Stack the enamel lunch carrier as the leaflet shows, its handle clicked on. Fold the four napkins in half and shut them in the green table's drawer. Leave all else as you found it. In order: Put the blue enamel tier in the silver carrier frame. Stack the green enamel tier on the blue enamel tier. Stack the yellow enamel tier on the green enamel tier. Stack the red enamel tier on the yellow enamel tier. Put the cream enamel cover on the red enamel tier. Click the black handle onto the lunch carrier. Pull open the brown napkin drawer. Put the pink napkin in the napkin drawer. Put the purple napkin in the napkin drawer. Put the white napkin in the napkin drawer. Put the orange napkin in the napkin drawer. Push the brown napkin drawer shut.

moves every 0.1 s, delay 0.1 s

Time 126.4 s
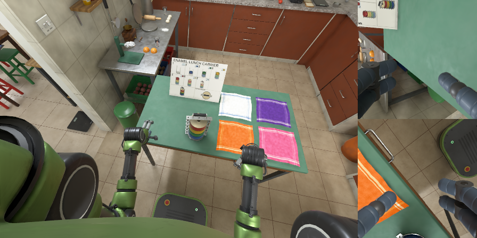C557 R588697308500600500433500426050t500466646i512533646m488533647e557654212 L461702360517557580488582444049t500534645i512468646m488467646e453655239

B484450500
B483445501
B482441500
B480437500
B479434500
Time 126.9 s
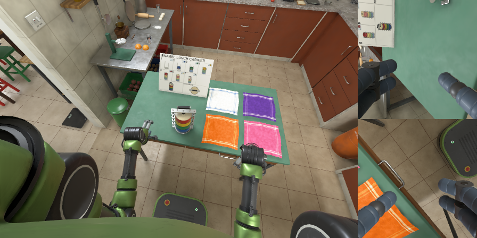C558 R590697306500600500433500426050t500466646i512533646m488533647e560653209 L463702358517557580489582444049t500534645i512468646m488467646e456654236

B478431501
B478429500
B477427500
B477427500
B477427501
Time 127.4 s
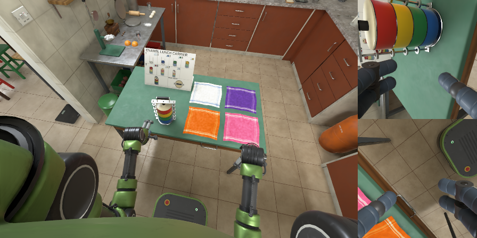C558 R592697307500600500433500426050t500466646i512533646m488533647e561654211 L465702359517557580488582444049t500534645i512468646m488467646e458655238

B477427501
B477428500
B478430500
B479433500
B480436501
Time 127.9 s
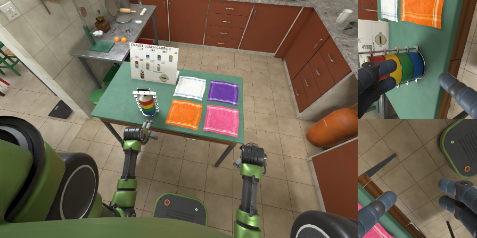C558 R586701309499600500433500426050t500466646i512533646m488533647e555657213 L459706360517557580488582444049t500534645i512468646m488467646e452658239

B481440500
B482444500
B483448500
B485453501
B487459500
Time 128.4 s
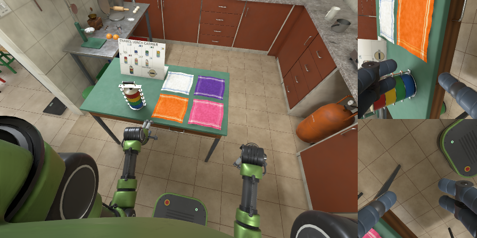C558 R587700307499600500433500426050t500466646i512533646m488533647e557657211 L460705359516557580488582444049t500534645i512468646m488467646e453658238

B489465500
B491471500
B493478500
B495485500
B497491500
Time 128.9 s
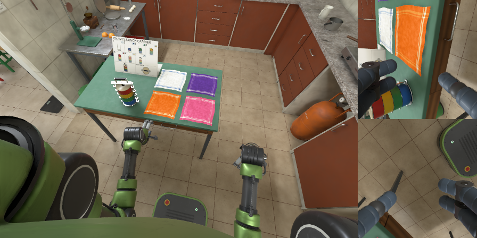C559 R581697304499600500433500426050t500466646i512533646m488533647e549653208 L454702356517557580488582444049t500534645i512468646m488467646e446654235

hold
hold
hold
hold
hold
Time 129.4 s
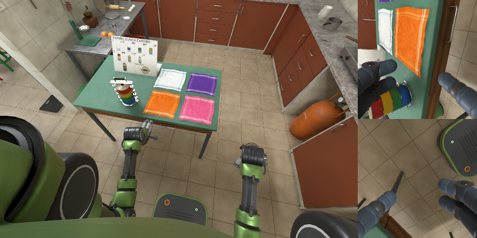C557 R584697310500600500433500426050t500466646i512533646m488533647e554654214 L456702361516557580489582444049t500534645i512468646m488467646e450655240

hold
hold
R500502499e500503500 L500502499e500503500
R499508499e500509500 L500508499e500509500
R499516499e500517500 L499516499e500517500
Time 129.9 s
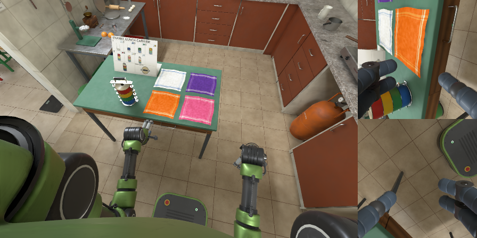C557 R584698310499600500433500426050t500466646i512533646m488533647e553654214 L456703361516557580489582444049t500534645i512468646m488467646e450655240

R500524499e500523500 L500524499e500523500
R500531499e500526499 L500530499e500526500
R500532499e500527499 L500532499e500527500
R500531499e500527499 L500531499e500527500
R500527499e500527500 L500527499e500527500
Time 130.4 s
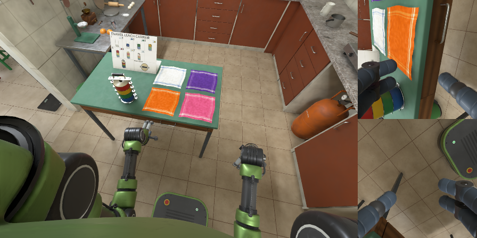C557 R581700311499600500432500426050t500466646i512533646m488533647e550654214 L455705364518557580488582444049t500534645i512468646m488467646e447655242

R500526499e500527500 L500525499e500527500
R500525499e500527500 L500525499e500527500
R500526499e500527500 L500526499e500527500
R500527499e500527500 L500527499e500527500
R500526499e500527500 L500526499e500527500
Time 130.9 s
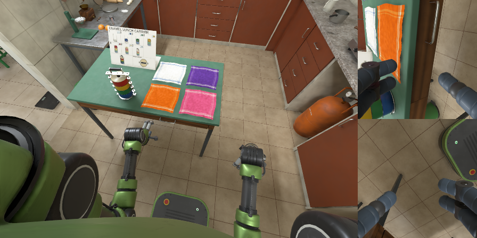C558 R583702311500600500433500425050t500466646i512533646m488533647e553657215 L456707362516557580489582444049t500534645i512468646m488467646e449658241

R500527499e500527500 L499527500e500527500
R500526500e500527500 L499526500e500527500
R500526500e500527500 L499526500e500527500
R500523500e500527501 L500522499e500527500
R500517499e500525501 L500517499e500525500
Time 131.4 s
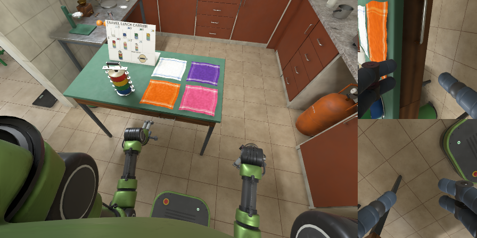C558 R586702308500600500433500426050t500466646i512533646m488533647e555657212 L459707360517557580488582444049t500534645i512468646m488467646e452658239

hold
hold
hold
hold
hold
L502502501502500500500
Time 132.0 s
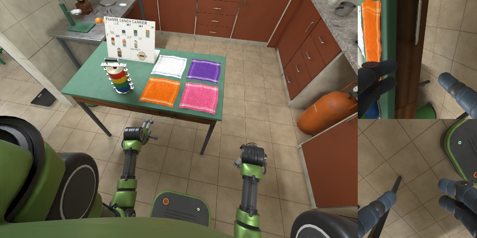C558 R582696311500600500434500425050t500466646i512533646m488533647e552652214 L454701361516557580489582444049t500534645i512468646m488467646e448653240

L506505503503500499500
L512512508507500499500t500496500i500503500m500503500
L518517512510500498500t500498500i500502500m500502500
L524523516514500497500t500496500i500503500m500503500
L527526519517500496500t500498500
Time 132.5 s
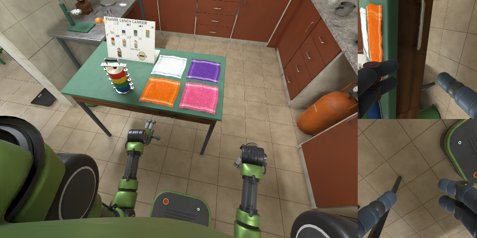C558 R582696311500600500434500425050t500466646i512533646m488533647e552652214 L459706365516549586491587452045t500532645i512470646m488469646e447653240

L529528521518500496500t500496500i500503500m500503500
L529528522518500496500t500499500i500502500
L528527522516501497500t500496500i500503500m500503500
L525525522513501497500t500500501i500501500m500501500
L519521522509501498500t500496500i500503500m500503500
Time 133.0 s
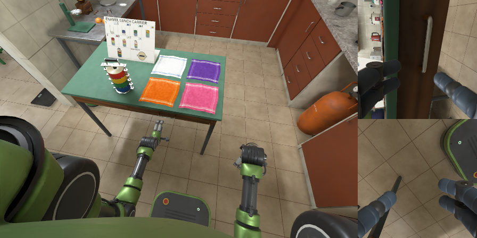C558 R582696311500600500434500425050t500466646i512533646m488533647e552652214 L470717375518526595495597475038t500528645i512473646m488472646e446654247

L514517523506500499500t500500501i500500501m500500501
L509514522t500501500
L506512520
L504508515
L502505510
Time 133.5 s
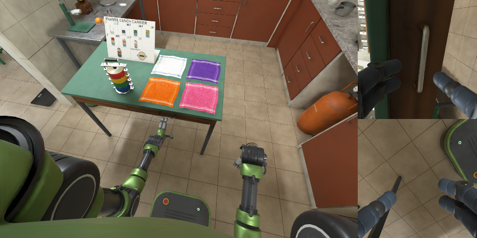C558 R582696311500600500434500425050t500466646i512533646m488533647e552652214 L474723384518521596496598480038t500528646i512473647m488472647e449655259

L501502505
hold
hold
hold
L500500501
L500501502t500499500i500501500m500502500
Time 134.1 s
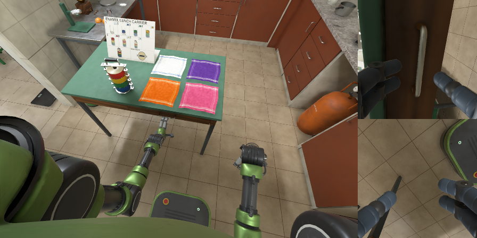C558 R582696311500600500434500425050t500466646i512533646m488533647e552652214 L475724385518521596496598480039t500528646i512473647m488472647e449655261

L501503507
L502504511
L503506515t500495499i500504499m500504499
L504507516t500497500i500502500m500502500
L504506516t500495499i500504499m500505499
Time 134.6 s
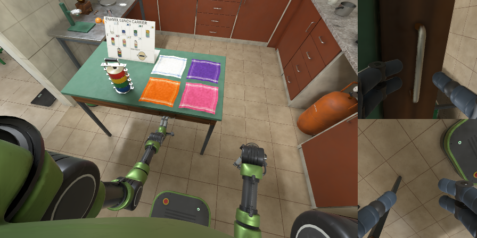C558 R582696311500600500434500425050t500466646i512533646m488533647e552652214 L476726390518521596496598480032t500525645i512476647m488476647e450654267

L504504515t500499500i500501500m500501500
L503503514i500501500
L502502512
L501502509
L501501505
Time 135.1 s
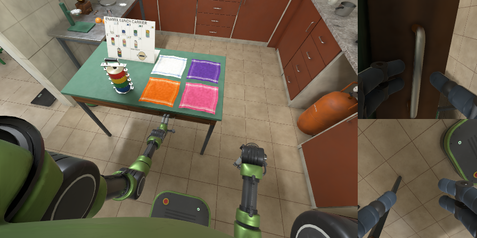C558 R582696311500600500434500425050t500466646i512533646m488533647e552652214 L477727396518521596496598480029t500524645i512477647m488477647e452653274

hold
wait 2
Lt500497500i500504500m500504500
Lt500496500i500505500m500505500
Li500505500m500505500
Lt500496500i500505500m500505500
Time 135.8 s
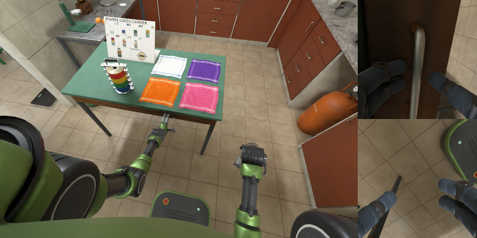C558 R582696311499600500434500425050t500466646i512533646m488533647e552652214 L477728397518521596496598480023t500521645i512480647m488481647e452652275

Lt500496500i500505500m500505500
Lt500496500i500505500m500505500
Lt500496500i500505500m500505500
Lt500496500i500505500m500505500
Lt500496500i500505500m500505500
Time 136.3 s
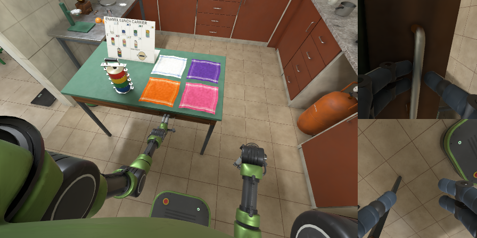C558 R582696311500600500434500425050t500466646i512533646m488533647e552652214 L477728397518521596496598480011t500515645i512487647m488487647e452652275

Lt500496500i500505500m500505500
Lt500496501i500501500m500503500
Lt500496500m500500499
Lt500495500
Lt500488494i500513495m500513495
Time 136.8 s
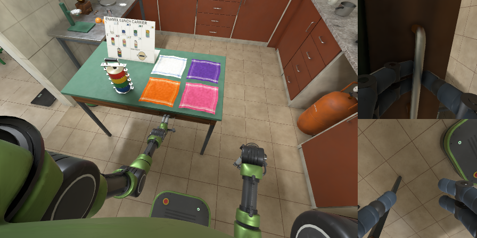C558 R582696311499600500434500425050t500466646i512533646m488533647e552652214 L477728397518521596496598480004t500510646i512489647m488489647e452652275

Lt500476485i500524488m500524488
Lt500467475i500532481m500532482
Li500528483
L499498495t500472479i500522487m500523487
Lt500474482i500521487m500521487
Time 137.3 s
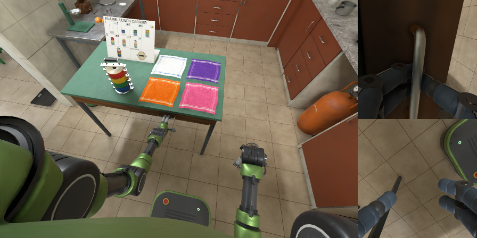C558 R582696310499600500434500425050t500466646i512533646m488533647e552652213 L477728397518521596496598479000t500503641i512499643m488500643e452652275

hold
hold
Lt500474481
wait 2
L499497495
L498497493
L498497491
L498498489
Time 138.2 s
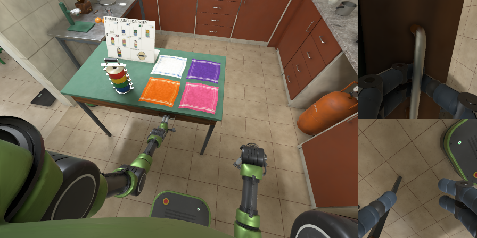C558 R582696310500600500434500425050t500466646i512533646m488533647e552652213 L477728397518521596496598480000t500503641i512500643m488500643e452652275

L497498488
L497498486
L496498483
L496498480
L495498476
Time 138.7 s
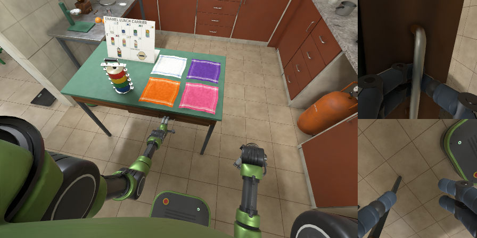C558 R582696310499600500434500425050t500466646i512533646m488533647e552652213 L476728393518521596496598480000t500503641i512500643m488500643e451653270

L494498474
L494498471
L494498470
L494498470
L493498470
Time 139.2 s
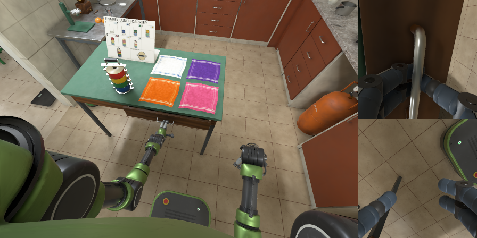C558 R582696310499600500434500425050t500466646i512533646m488533647e552652213 L475728384518521596496598479000t500503641i512500643m488500643e449654261

L493498470
L493498470
L493499470
L493499470
L493499469
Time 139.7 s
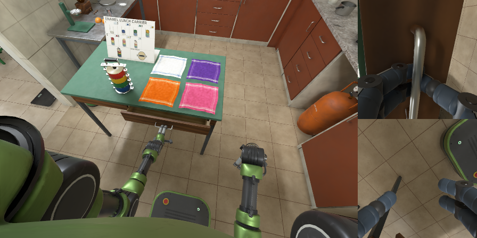C558 R582696310499600500434500425050t500466646i512533646m488533647e552652213 L472728374518521596495598480000t500503641i512500643m488500643e447654251

L493499469
L493499469
L493499470
L493499470
L494499471
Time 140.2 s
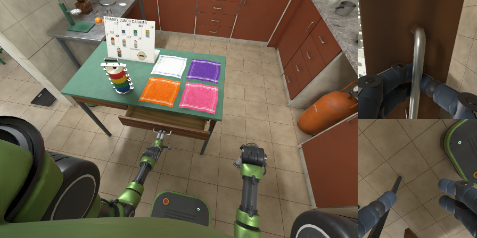C558 R582696311499600500434500425050t500466646i512533646m488533647e552652214 L470728364518521596495598480000t500503641i512500643m488500643e445654242

L494499472
L495499476
L495499481
L497499486
hold
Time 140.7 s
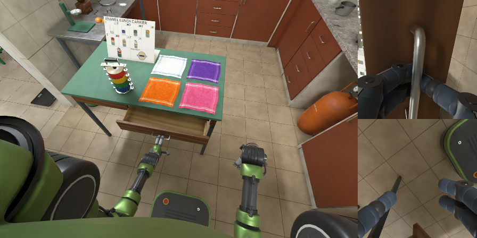C558 R582696311499600500434500425050t500466646i512533646m488533647e552652214 L469728357518521596495598480000t500503641i512500643m488500643e443652235

hold
hold
hold
L497499489
L496499483
L495499478
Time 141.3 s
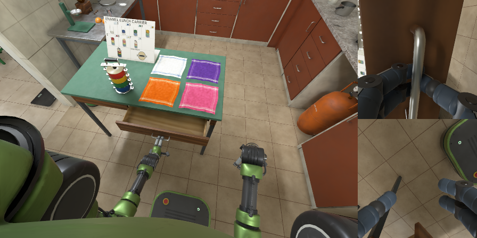C558 R582696311499600500434500425050t500466646i512533646m488533647e552652214 L469728355518521596495598480000t500503641i512500643m488500643e443652234

L495499477
L495499477
L495499478
L496499482
hold
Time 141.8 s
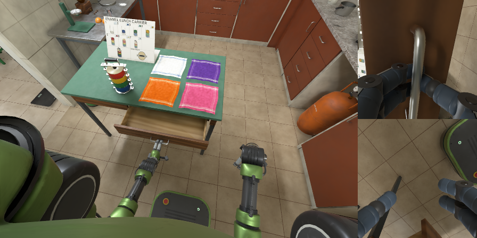C558 R582696311499600500434500425050t500466646i512533646m488533647e552652214 L467728348518521596495598480000t500503641i512500643m488500643e442651229

hold
hold
hold
L497499487
L495499480
L494499474
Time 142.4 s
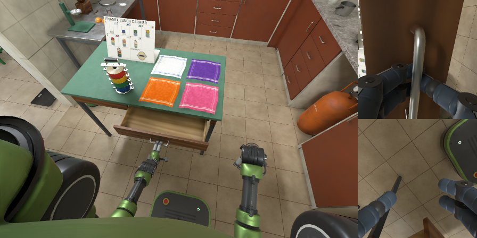C558 R582696311499600500434500425050t500466646i512533646m488533647e552652214 L467728346518521596496598480000t500503641i512499643m488500643e441650227

L494499473
L495499479
hold
hold
L498499494
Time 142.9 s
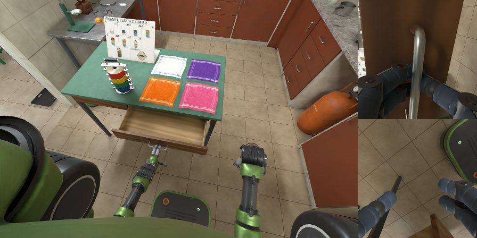C558 R582696311499600500434500425050t500466646i512533646m488533647e552652214 L466728340518521596495598480000t500503641i512500643m488500643e440648223

hold
Lt500474482
L498499490
L496499484
L495499478
L494499475
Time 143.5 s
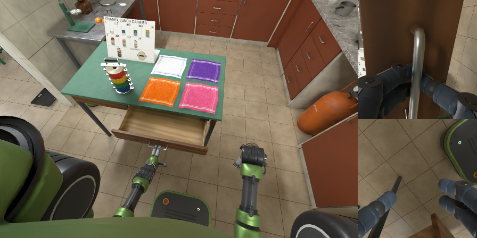C558 R582696311499600500434500425050t500466646i512533646m488533647e552652214 L465728339518521596495598480000t500503641i512499643m488500643e439648220

L495499478
L496499484
hold
L498499493
hold
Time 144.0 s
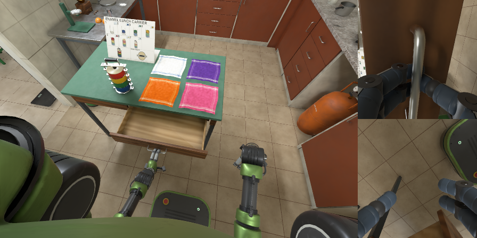C558 R582696311499600500434500425050t500466646i512533646m488533647e552652214 L464728334518521596495598480000t500502641i512500643m488500643e439646218

hold
L497499487
L495499481
L494499475
L494499474
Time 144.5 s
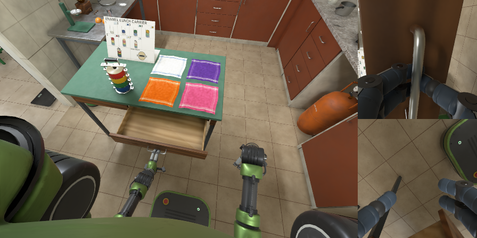C558 R582696311499600500434500425050t500466646i512533646m488533647e552652214 L464728332518521596495598480000t500503642i512499644m488500644e438645216

R499499498 L494499475t500473480i500522486m500522486
Lm500523485
Lt500472479i500523485
hold
L495500477499500500500
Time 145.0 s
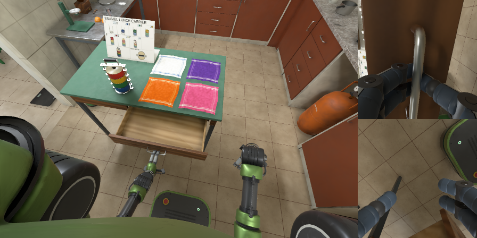C559 R582699305499600500431499427050t500466646i512533646m488533647e549655208 L465731329522520596495598481000t500504642i512499645m488499645e435648214

hold
L495500478
L495500482
L496500485
L497499489
